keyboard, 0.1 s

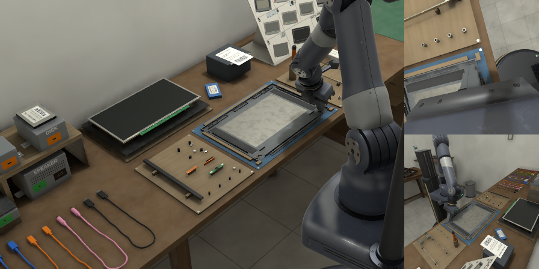R 307 992 1417, 30 90 30, 69 1 -72, 0. Camera 1816, -4 60 80, 100 7 0

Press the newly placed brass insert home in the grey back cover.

-
